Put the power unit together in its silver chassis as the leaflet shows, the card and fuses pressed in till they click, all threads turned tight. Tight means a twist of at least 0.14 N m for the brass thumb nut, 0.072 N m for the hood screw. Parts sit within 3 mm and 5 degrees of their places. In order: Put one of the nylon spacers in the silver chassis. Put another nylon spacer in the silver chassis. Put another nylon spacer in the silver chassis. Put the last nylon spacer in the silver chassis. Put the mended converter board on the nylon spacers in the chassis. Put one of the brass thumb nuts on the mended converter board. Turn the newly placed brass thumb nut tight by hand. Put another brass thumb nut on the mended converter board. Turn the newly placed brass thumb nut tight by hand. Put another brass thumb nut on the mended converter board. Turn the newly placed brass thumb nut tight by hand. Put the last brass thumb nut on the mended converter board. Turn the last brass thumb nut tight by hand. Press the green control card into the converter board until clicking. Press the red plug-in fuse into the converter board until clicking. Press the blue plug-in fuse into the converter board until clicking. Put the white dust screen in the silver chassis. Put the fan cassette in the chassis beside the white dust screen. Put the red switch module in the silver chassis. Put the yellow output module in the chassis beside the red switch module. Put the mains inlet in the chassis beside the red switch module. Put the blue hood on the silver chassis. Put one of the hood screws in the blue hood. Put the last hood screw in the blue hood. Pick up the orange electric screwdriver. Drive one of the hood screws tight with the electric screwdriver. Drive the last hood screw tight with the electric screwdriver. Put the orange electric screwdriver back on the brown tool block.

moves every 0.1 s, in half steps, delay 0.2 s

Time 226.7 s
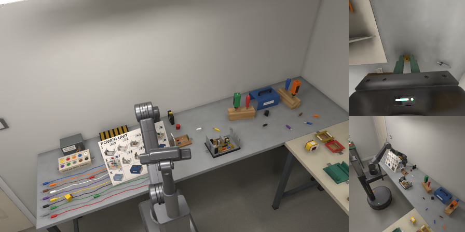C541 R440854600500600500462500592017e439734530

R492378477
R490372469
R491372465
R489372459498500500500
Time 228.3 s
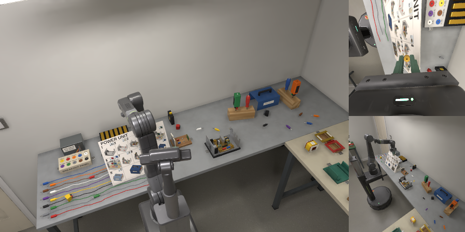C541 R424791551500600500462500592017e447697468

R473590412
R475586416
R478578424
R481566434
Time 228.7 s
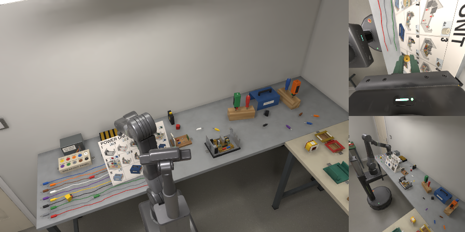C541 R419807534500600500462500592017e447696463

R484552449
R487540459
R492526471
R495516484
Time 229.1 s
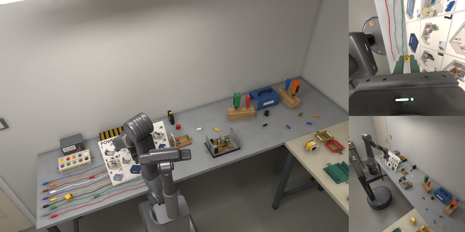C541 R414825517500600500462500592017e443697463

R498506494
R500502498
hold
hold
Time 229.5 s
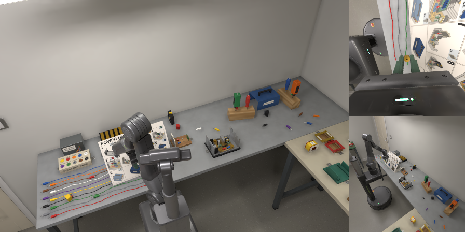C541 R413829513500600500462500592017e441697464

hold
hold
R502500500
hold
R502500500
R502500500
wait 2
B500496500
B500491500
B500484500
